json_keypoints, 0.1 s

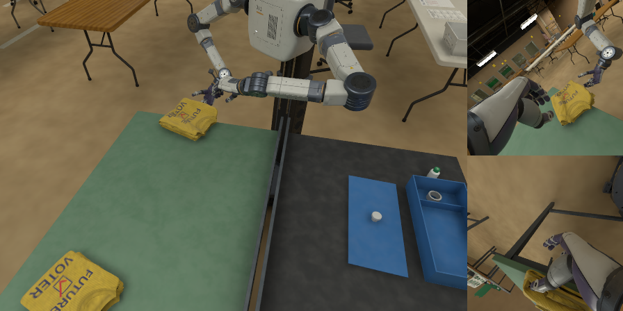R 349 -292 798, 100 -6 1, 1 -8 -100, 83, tips 15 -2 125, 24 96 126, 6 95 125, -10 40 66, -21 39 60. L 432 75 1061, 7 -42 -91, -15 89 -42, 21, tips 15 -29 124, 21 -65 125, 4 -65 125, -13 -65 122, -28 -67 109. Camera 1078 882 1769, -46 -53 -71, -76 66 0
{"right": {"points": [228.9, -285.4, 796.5, 348.3, -288.4, 849.1, 349.1, -296.3, 746.8], "thumb": [14.9, -2.1, 124.5], "index": [23.7, 95.6, 125.7], "middle": [6.0, 95.5, 125.1], "ring": [-9.6, 40.3, 66.2], "little": [-21.2, 39.1, 59.8]}, "left": {"points": [424.2, 125.7, 1170.0, 429.3, 93.6, 1052.7, 435.6, 57.0, 1070.1], "thumb": [15.0, -28.7, 124.4], "index": [21.2, -64.7, 125.2], "middle": [3.8, -64.8, 125.4], "ring": [-12.6, -65.3, 121.6], "little": [-27.8, -67.0, 109.2]}}

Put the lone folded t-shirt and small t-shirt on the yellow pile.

{"right": {"points": [226.1, -277.3, 796.2, 342.0, -271.9, 856.1, 349.6, -278.0, 753.8], "thumb": [15.0, -2.3, 124.5], "index": [23.5, 95.9, 126.2], "middle": [6.0, 95.6, 125.1], "ring": [-9.7, 40.3, 65.4], "little": [-20.6, 38.6, 60.0]}, "left": {"points": [424.2, 125.5, 1169.8, 429.3, 93.6, 1052.4, 435.6, 56.9, 1069.9], "thumb": [14.9, -28.8, 124.4], "index": [21.2, -65.1, 125.2], "middle": [3.8, -65.3, 125.5], "ring": [-12.2, -65.6, 121.6], "little": [-27.7, -67.1, 109.1]}}
